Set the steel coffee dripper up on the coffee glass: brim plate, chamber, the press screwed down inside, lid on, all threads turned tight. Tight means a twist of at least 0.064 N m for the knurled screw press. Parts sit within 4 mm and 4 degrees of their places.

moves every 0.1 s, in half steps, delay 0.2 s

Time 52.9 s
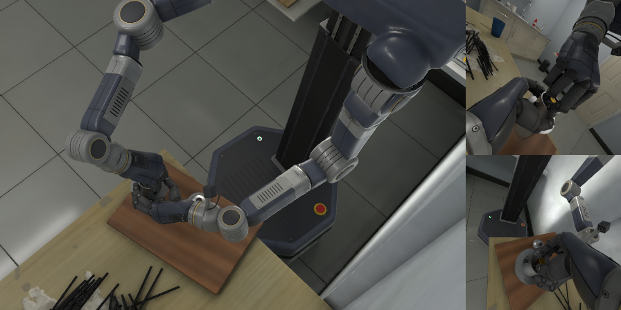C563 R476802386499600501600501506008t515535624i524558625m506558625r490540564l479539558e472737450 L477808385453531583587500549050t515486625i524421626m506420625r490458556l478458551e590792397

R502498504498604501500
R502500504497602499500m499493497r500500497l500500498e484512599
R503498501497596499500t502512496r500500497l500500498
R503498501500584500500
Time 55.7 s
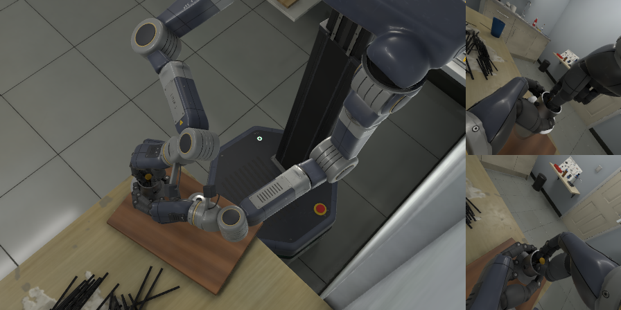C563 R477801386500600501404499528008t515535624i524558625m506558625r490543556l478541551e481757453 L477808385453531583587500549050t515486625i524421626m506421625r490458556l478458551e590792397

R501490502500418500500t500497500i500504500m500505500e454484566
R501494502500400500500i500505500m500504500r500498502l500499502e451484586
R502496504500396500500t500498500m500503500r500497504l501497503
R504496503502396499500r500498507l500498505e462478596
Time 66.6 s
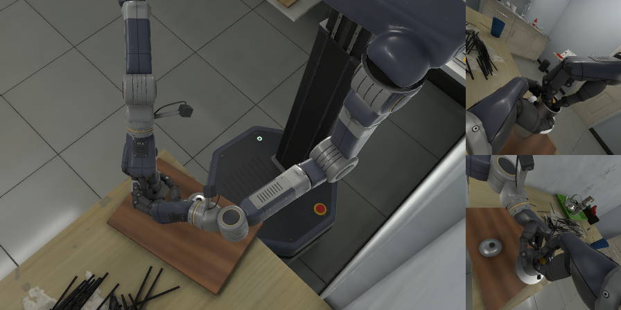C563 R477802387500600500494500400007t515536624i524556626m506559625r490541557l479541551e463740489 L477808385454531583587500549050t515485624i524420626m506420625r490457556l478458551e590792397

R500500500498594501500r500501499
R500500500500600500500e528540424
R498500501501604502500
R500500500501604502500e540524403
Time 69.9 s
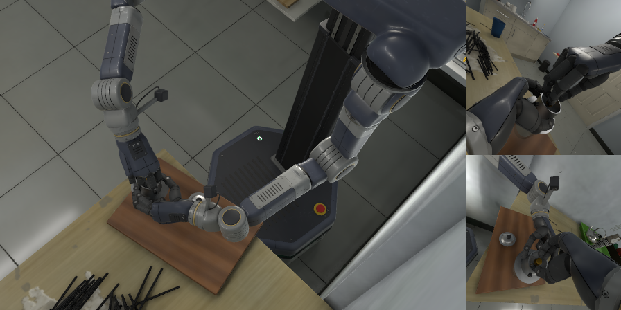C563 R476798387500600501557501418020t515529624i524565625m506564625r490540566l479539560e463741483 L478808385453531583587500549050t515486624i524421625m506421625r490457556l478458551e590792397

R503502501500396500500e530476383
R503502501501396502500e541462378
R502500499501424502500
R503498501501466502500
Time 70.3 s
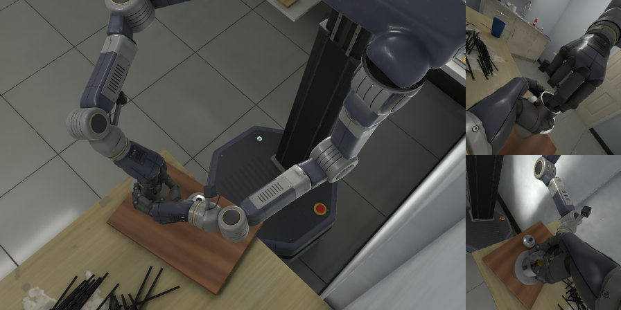C563 R477799387500600500598500482020t515529624i524565625m506564625r490540566l479539560e467738461 L478808385453531583587500549050t515486624i524421625m506421625r490457556l478458551e590792397

R500500504501492502500
hold
Ri500501500
R500504500t500504500i500497500m500496500
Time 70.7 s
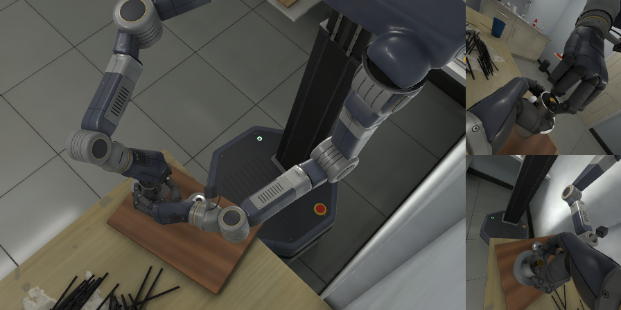C563 R477799386500600500599500516020t515529624i524565625m506564625r490540566l479539560e472735449 L478808385453531583587500549050t515486624i524421625m506420625r490457556l478458551e590792397

R497514499
R498514501t500504500m500496500
R501506502t500504500i500497500m500501500
Rt500504500i500497500m500501500
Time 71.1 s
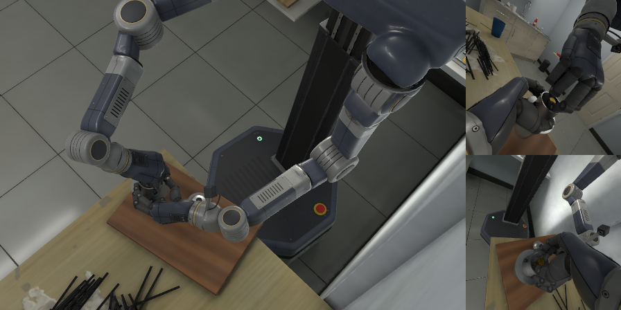C563 R476801386499600500599500516015t515532624i524563625m506562625r490540566l479539560e473736449 L478808385453531583587500549050t515486624i524421625m506420625r490457556l478458551e590792397

Rt500504500i500497500
Rt500504500i500496500
Rt501500500i499501500
R501500502500528500500t501505498i499499499m500498499r500500499l500500499
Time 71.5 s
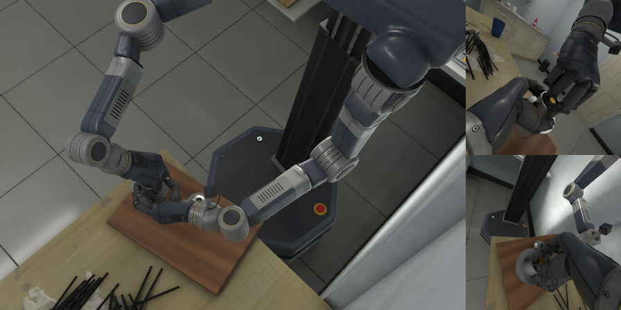C563 R476802386499600500599501516010t515536624i524560625m506562625r490540566l479539560e473736448 L478808385453531583587500549050t515486624i524421625m506421625r490457556l478458551e590792397

R501502502498570501500t501511496i499496498m500495498r500500497l500500497e461514576
R500502504498596501500t501514495i499494498m500494498l501500497 Lt503479497
R500500504500604500500t501512496m500494498r500500497e465520617
R501500502498604501500r500500497l501501498
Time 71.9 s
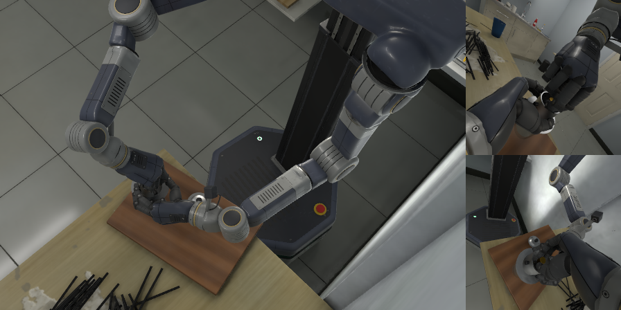C563 R476802386499600500598501482008t515538624i524560625m506562624r490540564l479539558e469737457 L478808385453531583587500549050t515486624i524421625m506420625r490457556l478458551e590792397

R501500502498602501500l500500498e483502593
R502500499498592501500r500500497l500500498
R500500500498578501500r500500497l500500498
R500500500500570500500
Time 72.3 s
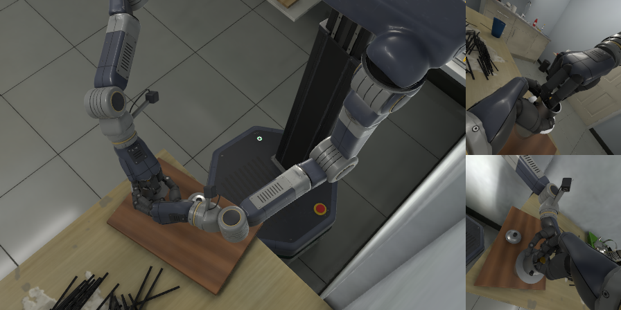C563 R476802387499600501557501418007t515538624i524559625m507562625r490540561l479540555e463740480 L478808385453531583587500549050t516485624i524420625m506420625r490457556l478458551e590793397

R501500502500568500500m499494498r500501497l500501498 Lt501481497i499513498m500511498
R501500502500566500500
R500500500500564500500e501504497
R500502500500566500500r499501499l500501499
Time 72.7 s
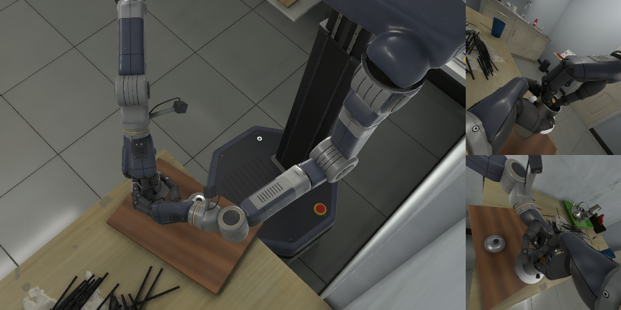C563 R477802387500600501507501400007t515538624i524559625m506561625r490541558l479540553e461734487 L477808385453531583587500549050t516485624i524420625m506420625r490457556l478458551e590793397

R500500500499576503500
R500500500499588503500
R497500499501596502500t500511496r500502499l500501499e523550438 Lt500480497
R497500499501602502500e526536416
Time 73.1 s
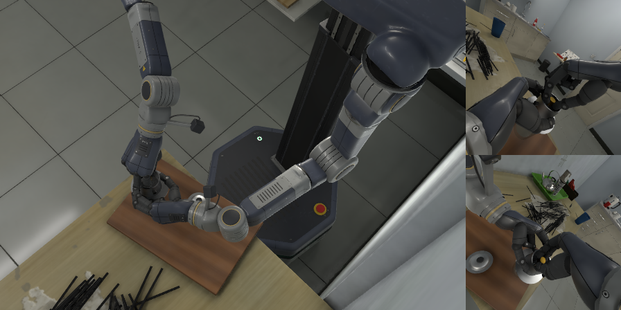C563 R477802387500600500455500411007t515538624i524559625m506561625r490542557l478541552e462739485 L477808385453531583587500549050t516485624i524420625m506420625r490457556l478458551e590792397

R498500501501606502500
R498500501501606502500e542528404
R499500503501606502500
R499500503503602501500e551516413
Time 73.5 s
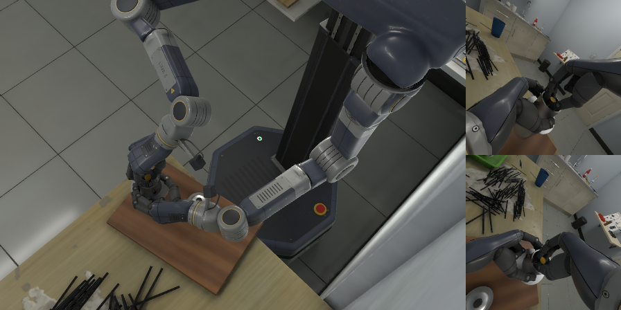C563 R477802386500600499403500478007t515537624i524558624m506560624r490543556l478542551e471750464 L477808385453531583587500549050t516485624i524420625m506420625r490457556l478458551e590792397

R500500504503570501500 Lt499481497
R501500506503528501500
R501500506
hold
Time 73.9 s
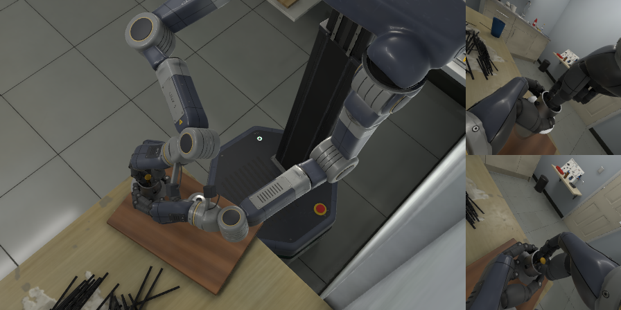C563 R477802386499600499404499528007t515537624i523558624m506560624r490543556l478542551e478752453 L477808385454531583587500549050t516485624i524420625m506420625r490457556l478458551e590792397

Rt501511496i499497499m500496498
Rt500505499i500499500m500499500
R499498503t500499500i500501500m500501500
R499490503t500498500i500502500m500502500
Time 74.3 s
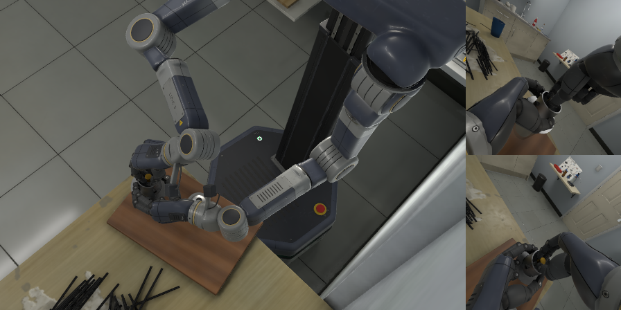C563 R477802386499600499404499528007t515537624i523558624m506560624r490543556l478542551e478753452 L477808385454531583587500549050t515485624i524420625m506420625r490457556l478458551e590792397

R500484504502498499500t500498500i500503500m500504500
R502486504502464499500t500499499i500503500
R501490502502422499500m500501500e457482558
R502494504500402500500t500499499e448476581
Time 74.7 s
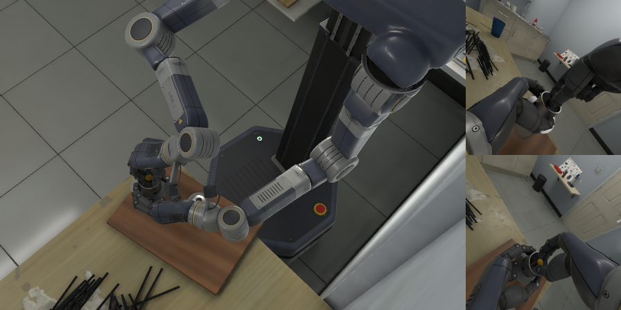C563 R477799386499600500402499517015t514532624i524561625m506564625r490543556l478542551e476752454 L478808385453531583587500549050t515486624i524421625m506420625r490457556l478458551e590792397

R502496504500396500500t500497500i500501500r500499502l500499501
R502496504501396497500i500502501m500501501r500496504l501497503e461472594
R504498503501396497500r500499505l501498506
R503498501500400500500r500499503l501499504e477466580
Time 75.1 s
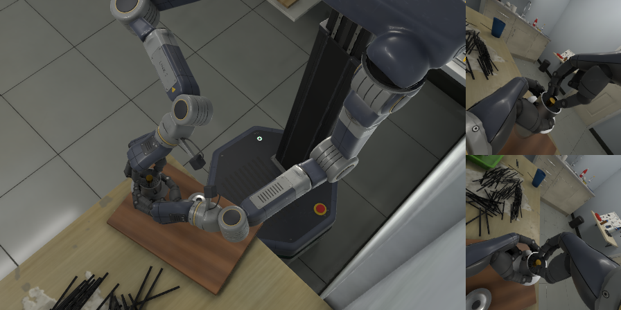C563 R476799386499600500412499452017t514531624i524562624m506563625r490542557l478542551e468748468 L478808385453531583587500549050t515486624i524421625m506420625r490457556l478458551e590793397

R503500501499406498500t501499501i500501500r500501505l500500502e477444558 Lt501479496i499512499m500510498
R503498501499414498500m501500500l500500502
R500496500499428498500e487450520
R499498498499436498500r500500502
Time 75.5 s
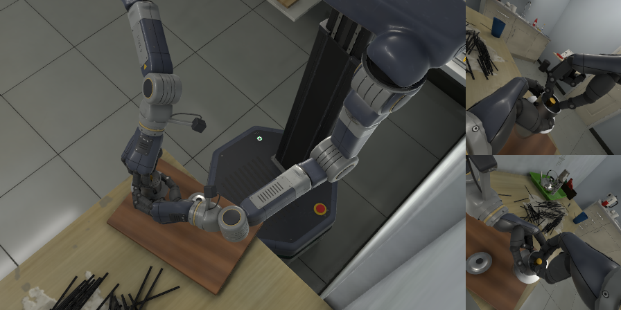C563 R477799387499600501475501403020t515529625i524564625m506564625r490541563l478540556e462735486 L478808385453531583587500549050t515486624i524421625m506420625r490457556l478458551e590792397

R499498498499438498500l500500502
R499498498499436498500r500499501
R502496499499434498500r500499501
R504496498500432500500e512544474
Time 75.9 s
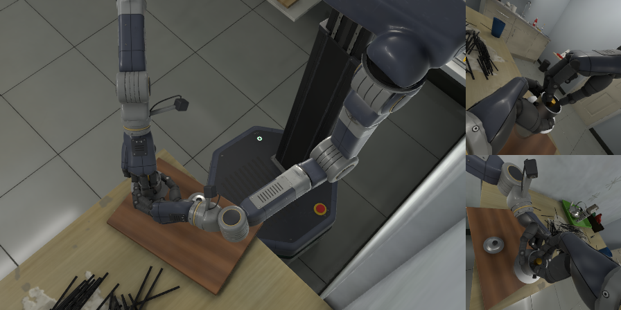C563 R476799387499600501518501402021t515529625i524565625m507564625r490541565l478540558e461731487 L478808385453531583587500549050t515486624i524421626m506420625r490457556l478458551e590792397

R502500499500418500500l501499501
R503502501500404500500
R503502501500396500500
R503502501500394500500
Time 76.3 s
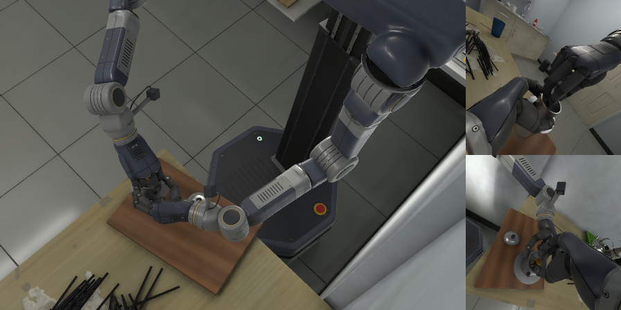C563 R476799387500600500576501435021t515529625i524565625m507564625r490540566l479539560e464740476 L478808385453531583587500549050t515486624i524421626m506420625r490457556l478458551e590792397

R502502499501396502500e536474378 Lt502479496
R502502499501404502500
R503498501501440502500
R501498502501480502500
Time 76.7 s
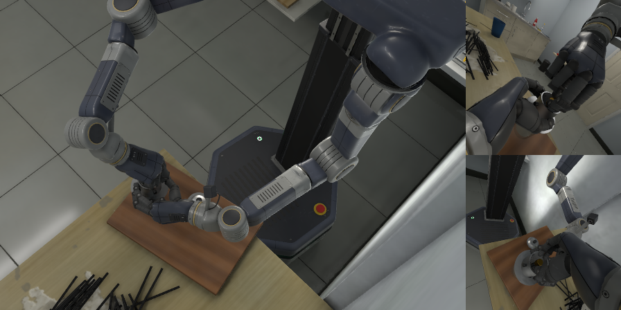C563 R477800386500600500600500507021t515529625i524565625m507564625r490540566l479539560e471737452 L478808385453531583587500549050t515486624i524421626m506420625r490457556l478458551e590792397

hold
hold
hold
hold
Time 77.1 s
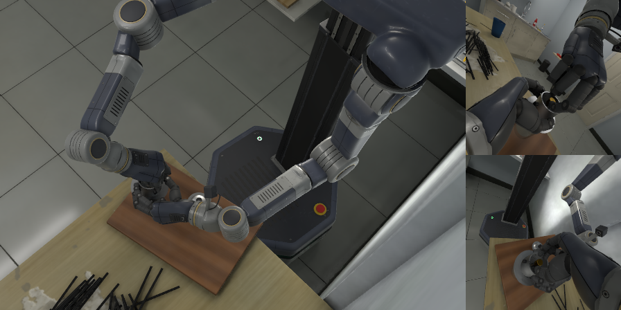C563 R477799386500600500599500516021t515529625i524565625m507564625r490540566l479539560e472736449 L478808385453531583587500549050t515486624i524421626m506420625r490457556l478458551e590792397

R503508501t500506500i500495500m500495500
R503516501
R501512502t500506500i500495500m500494500
R502504504t500506500i500495500m500494500
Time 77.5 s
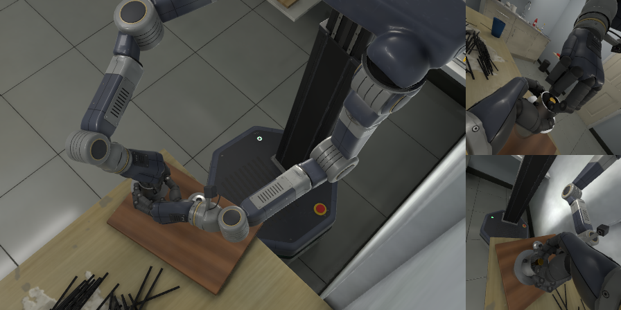C563 R477801386500600500599500516013t515533625i524561625m507561626r490540566l479539560e473737449 L478808385453531583587500549050t515486624i524421626m506420625r490457556l478458551e590792397

Rt500501500i500495500m499500500
Rt500501499i500494500
Rt500508497i500498499m500496498l500500499
R501500502500506500500t501514496i499497498m500493498r500500498l500500498
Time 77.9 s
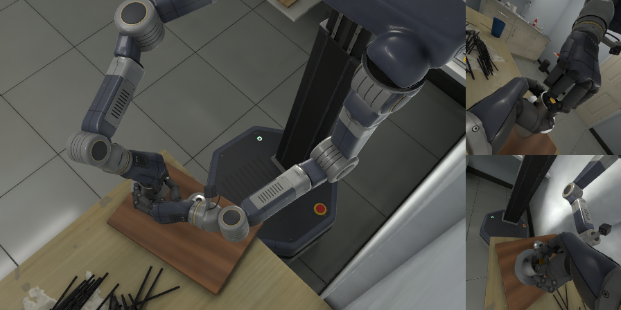C563 R477802386500600500599500516010t515533625i524557626m506559626r490540566l479539560e473737449 L478808385453531583587500549050t515486624i524421626m506420625r490457556l478458551e590792397

R501502502500544500500t501518494i498495497m500491497r500500497l501500497e476508543
R501502502500584500500t501515496r500500497 Lt503479497
R500500504498600501500t501516495r500500497l501501497
R500500504498604501500i499494498r500500497e472522611
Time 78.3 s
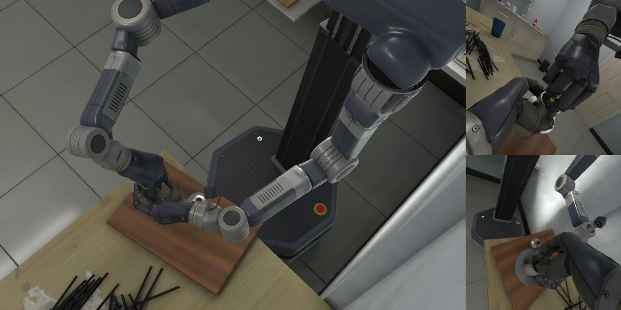C563 R477802386500600501600500493007t515536625i524557625m507559626r490540564l479539558e470738453 L478808385453531583587500549050t515486624i524421626m506420625r490457556l478458551e590792397

R501500502500604500500r500500497l500500498
R503502501500600500500r500500497l500500498e487500588
R503500501498588501500
R501502502498576501500r500501497l500501498
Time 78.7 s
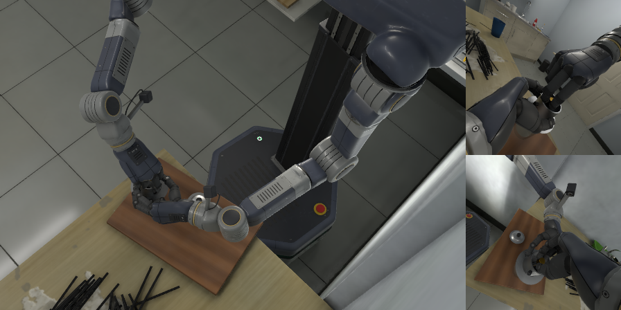C563 R476802386500600501566501425007t515536625i524557625m507559626r490540561l479539555e464742477 L478808385453531583587500549050t516485624i524420626m506420625r490457556l478458551e590792397

R501502502500572500500e494484525
R502502504500568500500
R503502501501566502500m499490496r500501499l500501499
R503502501501568502500
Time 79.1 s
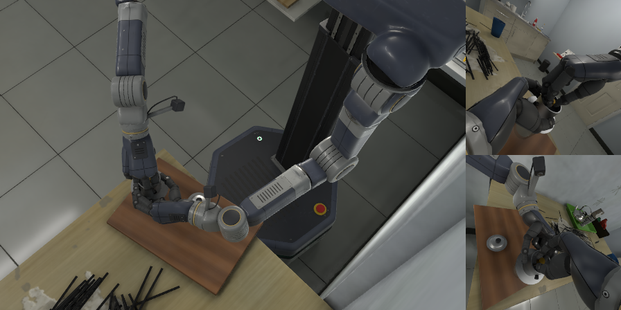C563 R477802387500600500513500401007t515536625i524557625m507559626r490541558l479540553e463739488 L478808385453531583587500549050t516485624i524420626m506420625r490457556l478458551e590792397

R503502501500576500500
R501502502500586500500i498493498r499501499l500501499
R501502502501594502500
R500500500501600502500e528540420
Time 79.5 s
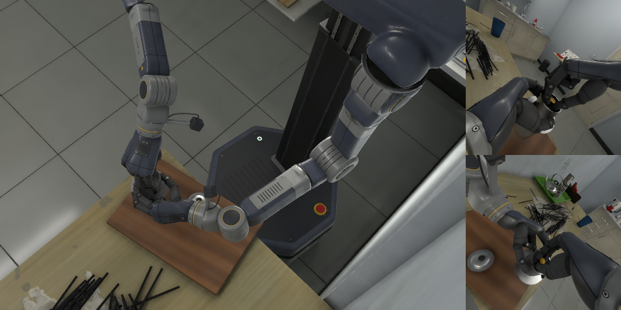C563 R477802387500600500451500413007t515536625i524557625m506559626r490542557l478541552e465746485 L478808385453531583587500549050t516485624i524420626m506420625r490457556l478458551e590792397

R500500500501604502500
R501502502503606501500e541526400
R502502504503606501500
R502500504503604501500
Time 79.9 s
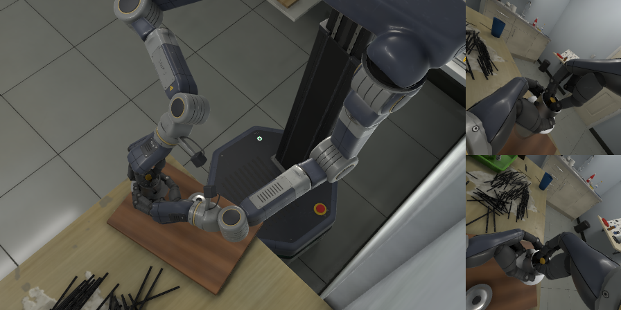C563 R477802386500600499407500462007t515536625i524557626m506558626r490542556l478542551e470752472 L478808385453531583587500549050t516485624i524420626m506420625r490457556l478458551e590792397

R504502503503580501500e542506431
R504502505503538501500 Lt501479496i498512498
hold
hold
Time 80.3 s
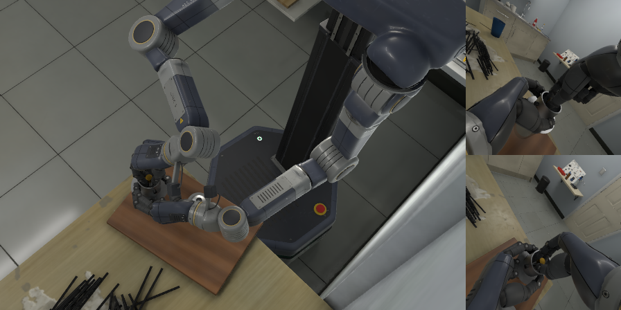C563 R477802386499600500404500527007t515536625i524557626m506558626r490542556l478542551e479756454 L478808385453531583587500549050t516486625i524421626m506420625r490457556l478458551e590792397

hold
R501500502t501508498i499497499m500495498
R501498502t499500500i500499500m500499500
R502490504t500499500i500502500m500502500
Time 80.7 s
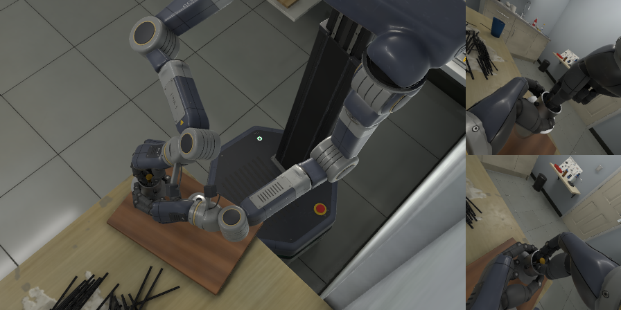C563 R477802386499600500404499528007t515536625i524557626m506558626r490542556l478542551e480756453 L478808385453531583587500549050t516486624i524421626m506421625r490457556l478458551e590792397

R502482504500494500500t500498500i500503500m500503500
R501484502500460500500t500497499i500504499m500504499
R501492502500420500500t500494499i500506499m500506499r500499502l500499501e459488562
R502494504500404500500t500495500i500505500m500504500r501497503l501498505e452482579
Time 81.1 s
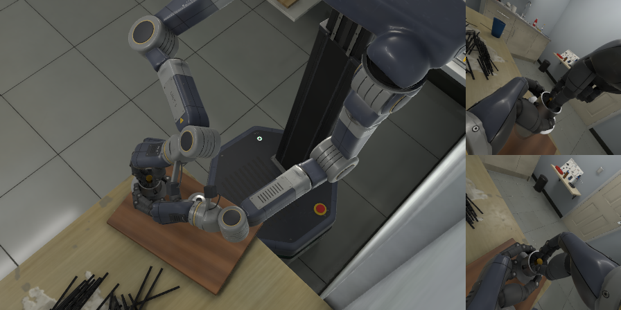C563 R477800386499600500402499522012t515533625i524560626m506560626r490542556l478542551e479755453 L478808385453531583587500549050t516486624i524421625m506421625r490457556l478458551e590792397

R502494504500402500500t500497500r500499506l500499503
R501498502500402500500l501499505e463478589
R503502501500402500500t500501500r500499503l500499504
R503504501501402497500r500500502e474468579
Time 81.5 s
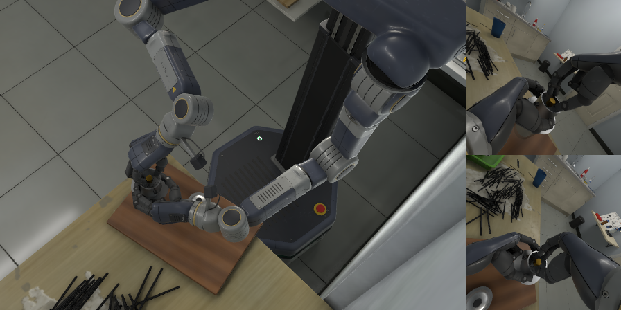C563 R477799386499600501417499444022t515528625i524565626m506565626r490540562l478540555e468751474 L478808385453531583587500549050t516486624i524421625m506421625r490457556l478458551e590792397

R501502502499408498500r500500502l500499502
R498498501497444499500r500500502
Rr500500502l501500501
hold
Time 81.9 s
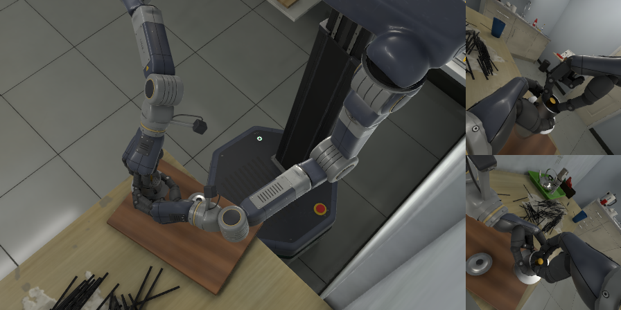C563 R477800387499600501463500407021t515529625i524565626m506565626r490540564l478539559e465745486 L478808385453531583587500549050t516486624i524421625m506421625r490457556l478458551e590793397

hold
hold
R502508499t500505500i500495500m500495500r500500501 Lt500478496
R499516498t500506500i500494500m500494500
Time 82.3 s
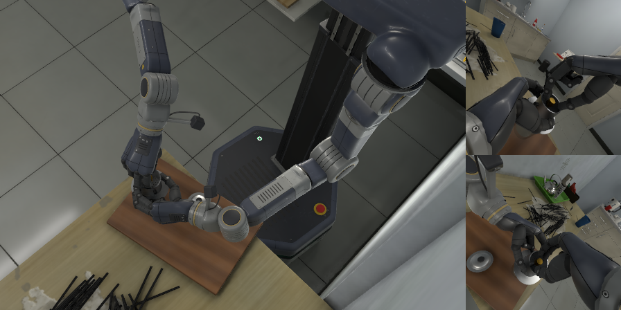C563 R477800387499600500466500406021t515529625i524565626m506565626r490540565l479539559e464744487 L478808385453531583587500549050t516486624i524421625m506421625r490457556l478458551e590792397

R500512500500498500500t500506500i500494500m500494500
Rt500506500i500494500m500494500e499496498
Rt500501500i500494500m500495500
Rt500506498i499497499m500498499
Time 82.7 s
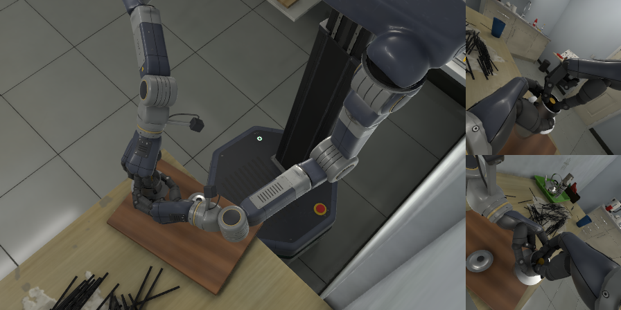C563 R477802386500600500466500406010t515533625i524559626m506559626r490540566l479539559e465746487 L478808385453531583587500549050t515486624i523421625m506421625r490457556l478458551e590792397

Rt501515495i498495498m500495497r500501498l500500498
R503500501500506500500t502523491i498492496m499492495r500500497
R503500501500528500500t502524491i498490496m499491495r500500497l501500497
R501500502500550500500i498489495m499490495r500500497
